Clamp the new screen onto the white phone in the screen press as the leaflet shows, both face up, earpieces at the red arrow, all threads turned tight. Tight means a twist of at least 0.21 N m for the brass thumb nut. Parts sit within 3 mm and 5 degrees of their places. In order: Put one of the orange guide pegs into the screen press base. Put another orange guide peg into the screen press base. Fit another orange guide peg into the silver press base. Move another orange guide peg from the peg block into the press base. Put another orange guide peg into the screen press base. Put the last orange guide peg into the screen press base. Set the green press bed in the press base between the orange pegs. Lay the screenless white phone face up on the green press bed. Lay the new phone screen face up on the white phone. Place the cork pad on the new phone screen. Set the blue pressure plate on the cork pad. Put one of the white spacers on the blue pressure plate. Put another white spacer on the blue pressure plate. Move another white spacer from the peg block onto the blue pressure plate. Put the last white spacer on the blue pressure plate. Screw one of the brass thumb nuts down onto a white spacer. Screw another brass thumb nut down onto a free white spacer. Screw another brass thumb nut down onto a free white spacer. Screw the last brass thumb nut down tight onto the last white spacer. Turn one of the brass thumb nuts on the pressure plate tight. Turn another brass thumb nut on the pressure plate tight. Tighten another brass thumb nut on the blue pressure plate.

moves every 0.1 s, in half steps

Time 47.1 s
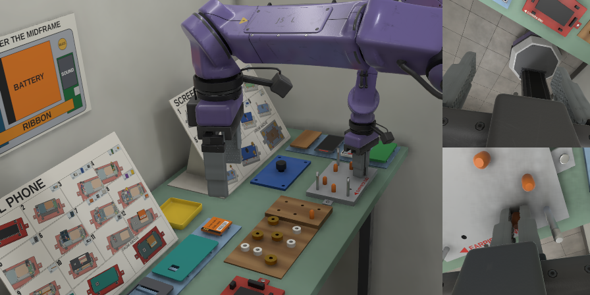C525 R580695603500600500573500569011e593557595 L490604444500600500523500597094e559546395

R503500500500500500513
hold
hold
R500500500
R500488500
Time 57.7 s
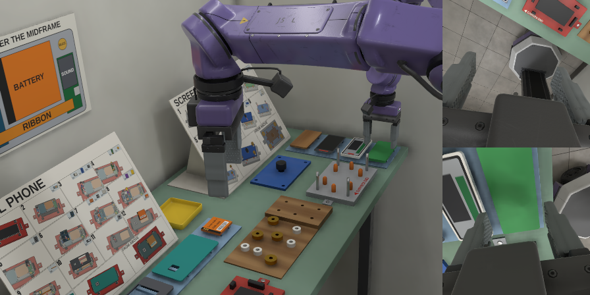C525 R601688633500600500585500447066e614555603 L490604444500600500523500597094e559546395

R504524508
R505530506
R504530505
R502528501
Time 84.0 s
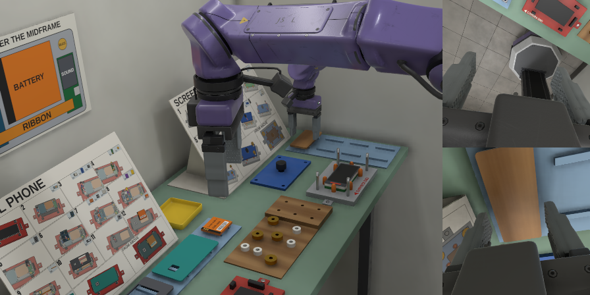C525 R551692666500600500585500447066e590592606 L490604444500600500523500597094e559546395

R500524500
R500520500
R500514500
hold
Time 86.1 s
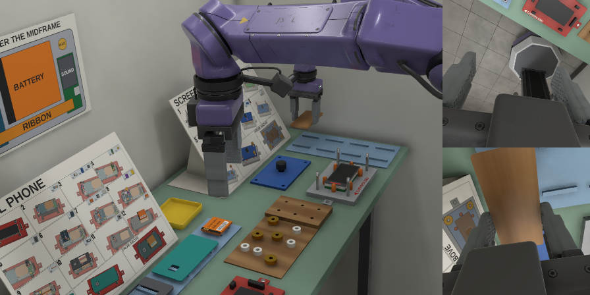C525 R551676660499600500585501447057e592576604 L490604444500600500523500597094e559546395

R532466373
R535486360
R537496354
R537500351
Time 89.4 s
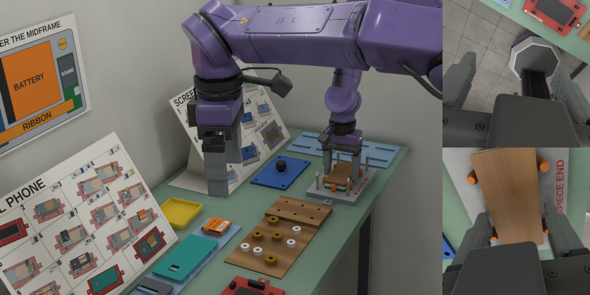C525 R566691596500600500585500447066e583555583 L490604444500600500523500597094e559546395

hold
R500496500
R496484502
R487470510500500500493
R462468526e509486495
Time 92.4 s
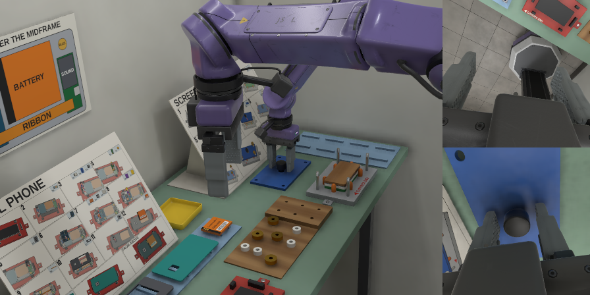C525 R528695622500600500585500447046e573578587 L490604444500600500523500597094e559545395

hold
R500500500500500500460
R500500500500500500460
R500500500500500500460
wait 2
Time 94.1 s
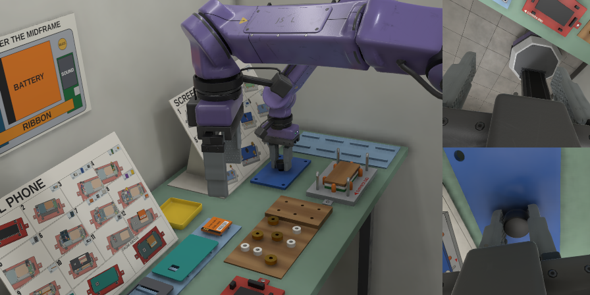C525 R528694622500600500585500447029e573577587 L490604444500600500523500597094e559546395

R505394496
R529392482e539406485
R561410467e549400482
R590442449e553404480
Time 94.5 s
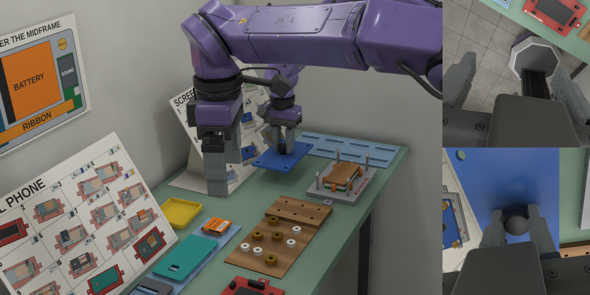C525 R531679620499600500585501447029e578563585 L490604444500600500523500597094e559546395

R611470439e552416479
R621488432e549426480
R624494429e547436478
R622496430e546444480
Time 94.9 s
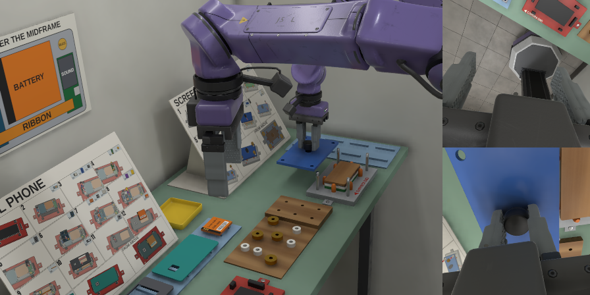C525 R548676610499600500585501447029e586550582 L490604444500600500523500597094e559546395

R617498434e542454482
R598504445e531468489
R576510458e519482495
R545510474e508494499
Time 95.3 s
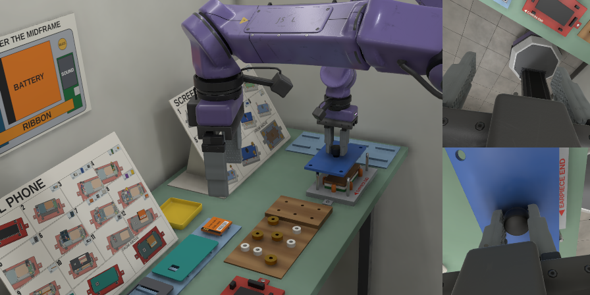C525 R565676601499600500585500447029e591544579 L490603444500600500523500597094e559546395

Re503498500
hold
R502498497
hold
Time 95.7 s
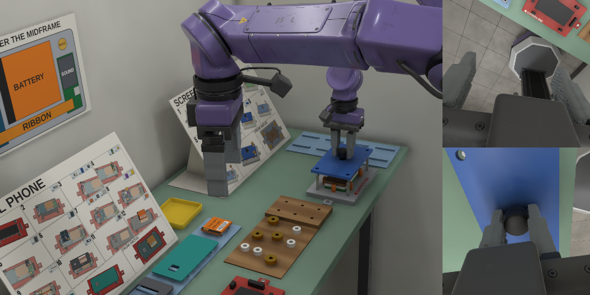C525 R567677599500600500585500447029e592544580 L490604444500600500523500597094e559545395

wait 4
R500498500
hold
R500500500
R500502500
R500506500
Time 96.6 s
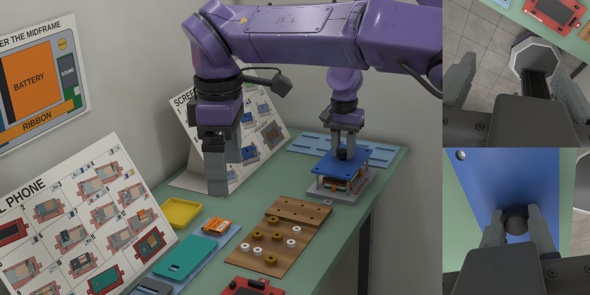C525 R567678599500600500585500447029e591544580 L490604444500600500523500597094e559545395

R500508500
R501510498
R501512498
R501514498
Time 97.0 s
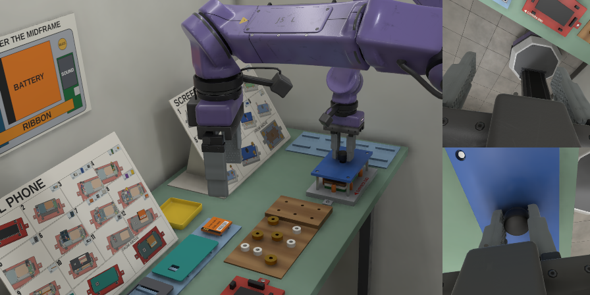C525 R567680599500600500585500447029e590546581 L490604444500600500523500597094e559545395

R500514500
R500512500
R500512500
R500512500
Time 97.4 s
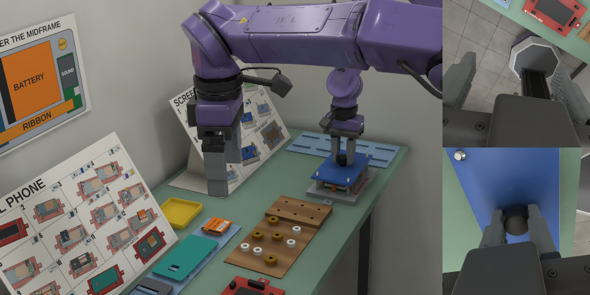C525 R567682599500600500585500447029e589548582 L490604444500600500523500597094e559545395

R500512500
R501512498
R501512498
R501512498
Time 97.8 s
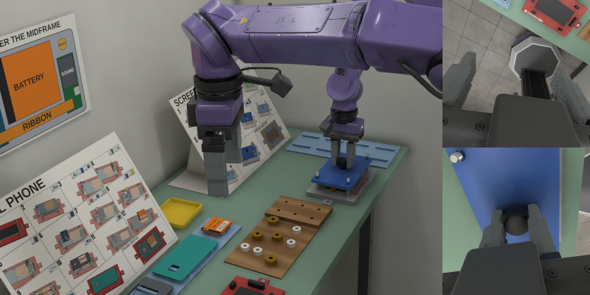C525 R567685599500600500585500447029e588550583 L490604444500600500523500597094e559545395

R500510500
R500508500
hold
hold
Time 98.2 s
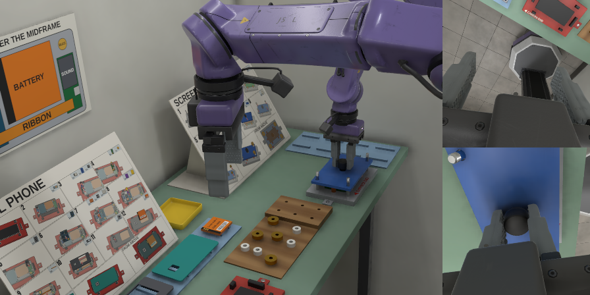C525 R567685599500600500585500447029e587550583 L490603444500600500523500597094e559545395

hold
R500488500
R500468500
R500452500
R501442498
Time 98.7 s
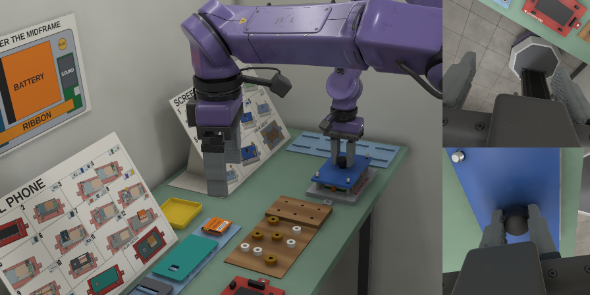C525 R567683600500600499585500447030e589548582 L490604444500600500523500597094e559546395

R501454498
hold
hold
hold
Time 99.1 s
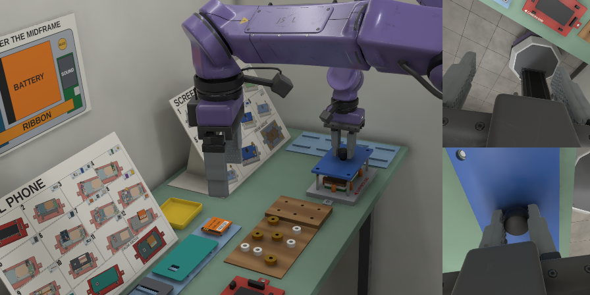C525 R567677599500600500585500447029e591544579 L490604444500600500523500597094e559545395

hold
hold
hold
hold
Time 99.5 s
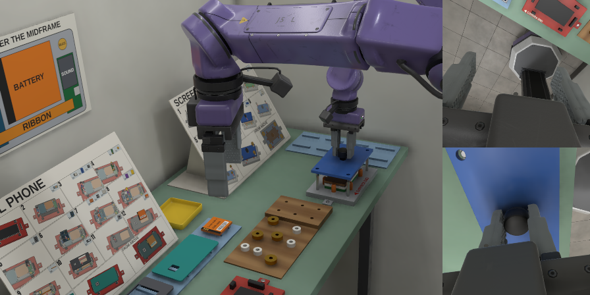C525 R567677599500600500585500447029e591544579 L490604444500600500523500597094e559545395

hold
R498496499
R500496497
hold
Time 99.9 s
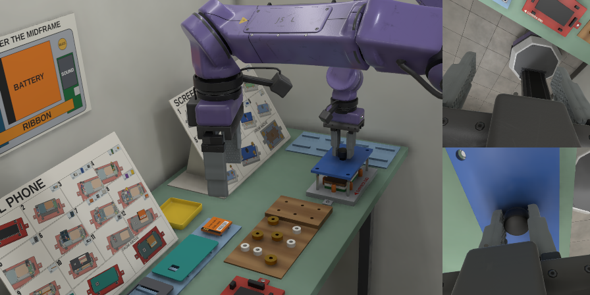C525 R567677599500600500585500447029e591544579 L490604444500600500523500597094e559545395

hold
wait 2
R500498500
R500500500
R500502500
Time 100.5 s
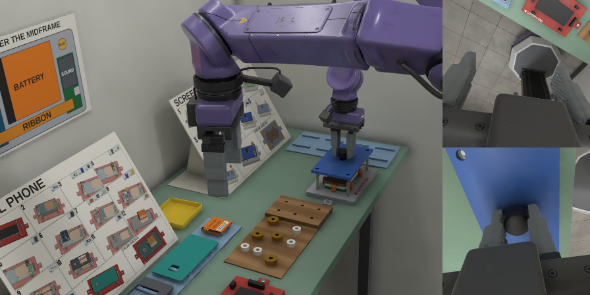C525 R567677599500600500585500447029e591544579 L490604444500600500523500597094e559545395

R500506500
R500510500
R501512498
R501512498
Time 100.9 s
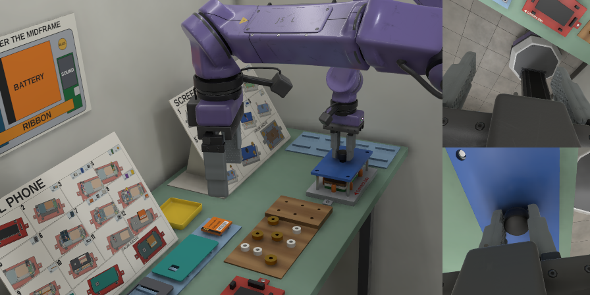C525 R567679599500600500585500447029e590545580 L490604444500600500523500597094e559545395

R501512498
R500512500
R500512500
R500514500
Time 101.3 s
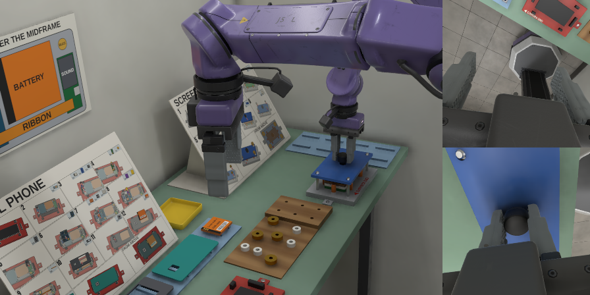C525 R567681599500600500585500447029e589547581 L490603444500600500523500597094e559545395

R500520500
R500524500
R498500503
R499498502
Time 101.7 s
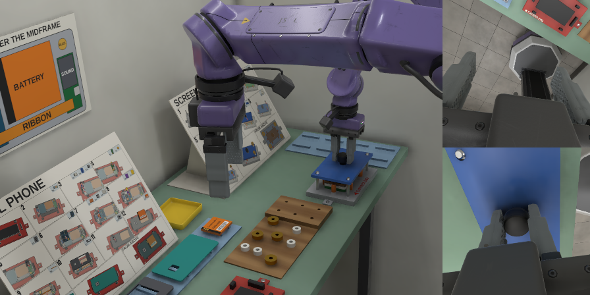C525 R567681599499600500585501447030e589547581 L490604443500600500523500597094e559545395

hold
hold
hold
hold
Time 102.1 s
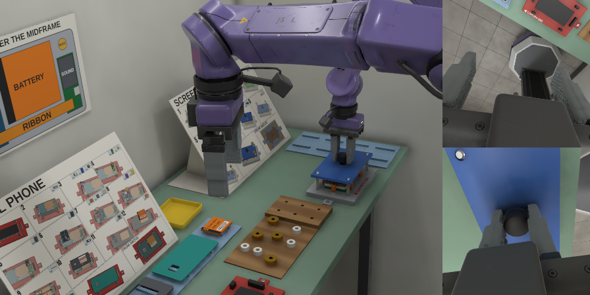C525 R567681599500600500585500447029e589547581 L490604444500600500523500597094e559546395

hold
R501498498
R501502498
R501506498
R501510498
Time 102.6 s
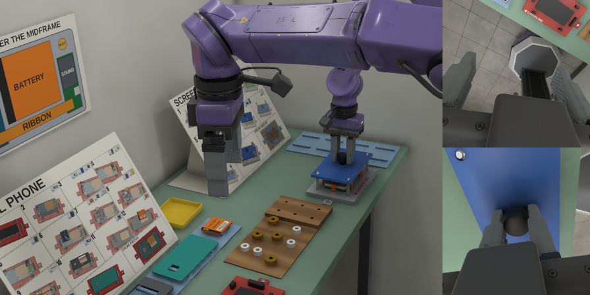C525 R567681599500600500585500447029e589547581 L490603444500600500523500597094e559545395

R501514498
R501520498
R501526498
R499500502
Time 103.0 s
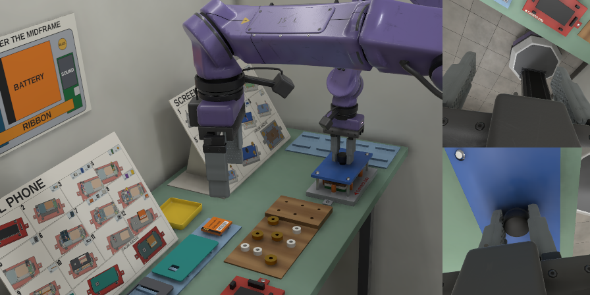C525 R567682599499600500585501447030e589547581 L491604443500600500523500597094e559545395

R500498500
hold
hold
hold
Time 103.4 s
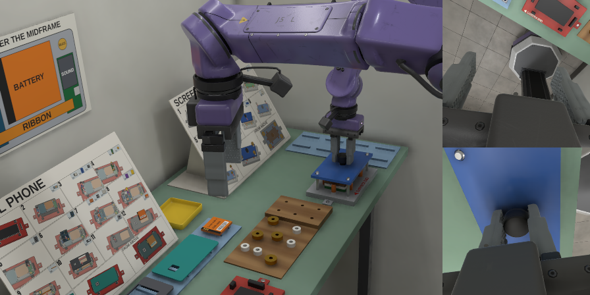C525 R567681599500600500585500447029e589547581 L490603444500600500523500597094e559546395

hold
hold
R502500501
R503502500
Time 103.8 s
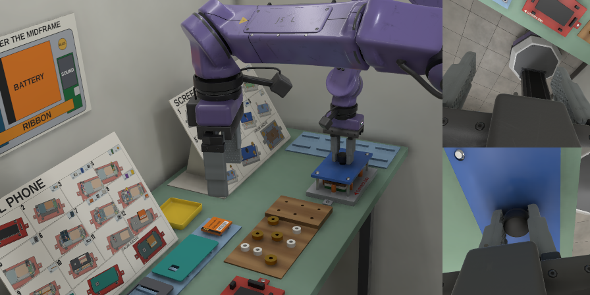C525 R567681599500600500585500447029e589547581 L490604444500600500523500597094e559545395

R503506500
R503510500
R500514500
R500512500
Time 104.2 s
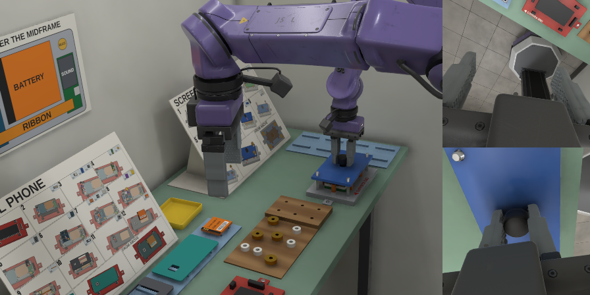C525 R567683599500600500585500447029e588548582 L490604444500600500523500597094e559546395

R501512498
R501512498
R501512498
R500510500
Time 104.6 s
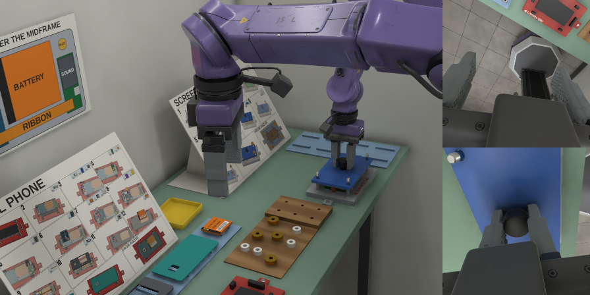C525 R567686599500600500585500447029e587550583 L490604444500600500523500597094e559545395

R500506500
hold
hold
hold
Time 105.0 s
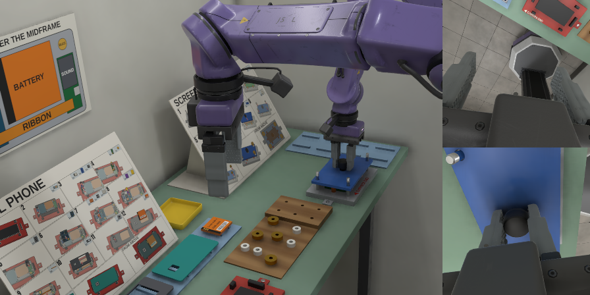C525 R567686599500600500585500447029e587551583 L490604444500600500523500597094e559545395

R501502498500500500517
hold
hold
hold
R500500500
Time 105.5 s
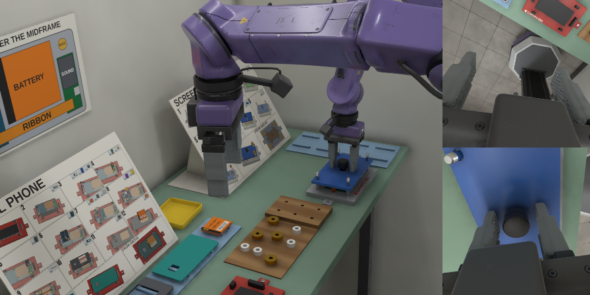C525 R567686599499600500585500447046e587551583 L490604444500600500523500597094e559545395

R500486500
R500466500
R492448491
R480438480500500500497
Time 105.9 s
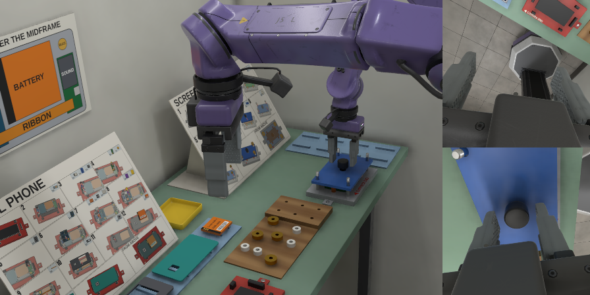C525 R567681599499600500585500447046e588548581 L490604444500600500523500597094e559545395

R462448461501492498500
R443464443501480498497
R424482426500472500500
R409492412498466499497
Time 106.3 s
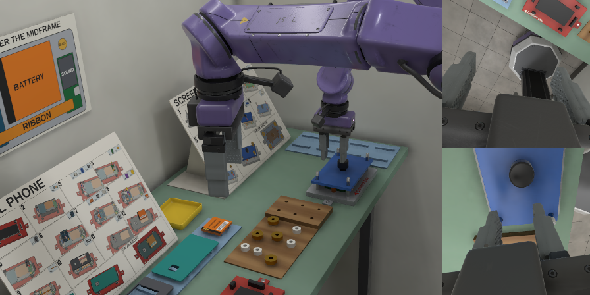C525 R558676590500600500590500456037e587544572 L490604444500600500523500597094e559545395

R401498403498466499500
R397498398500466500500
R397500395499466502500
R395500394499466502495e459524445
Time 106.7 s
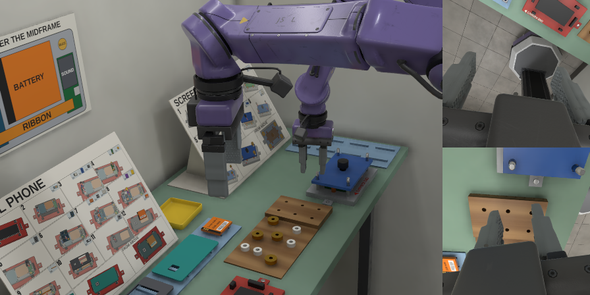C525 R542675575500600501596500473032e579546561 L490604444500600500523500597094e559545395

R395500394499466502500
R396500396499466502500
R396500396499466502500
R396500396500466500500
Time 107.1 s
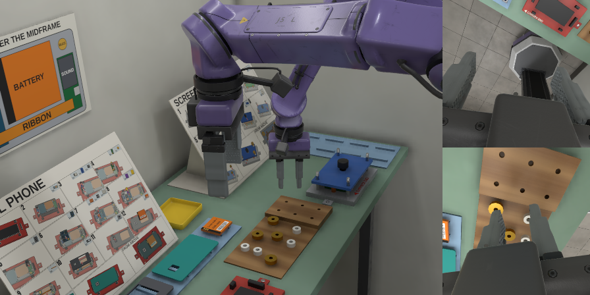C525 R525675559500600500600500492032e573550553 L490604444500600500523500597094e559545395

R395500394500466500500
R395500394500466500497
R400502400499464502500
R407506408499462502500
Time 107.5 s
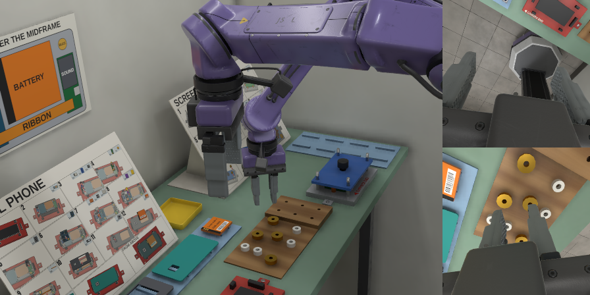C525 R509676543500600501599500511029e567558545 L490604444500600500523500597094e559545395

R418528419499468502500e462574481
R430556431499478502500e459592491
R451574449e464592497
R471576472e472578496
